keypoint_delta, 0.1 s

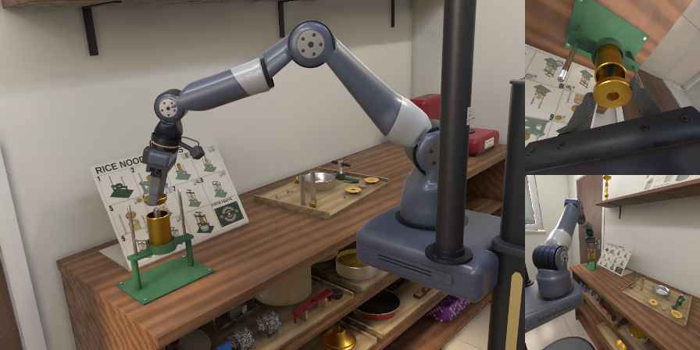R -282 372 1109, -29 96 1, -4 0 -100, 55. Base. Camera 597, -2 29 96, 100 7 0

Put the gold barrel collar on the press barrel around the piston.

R498504500499500488500500508 B500500500
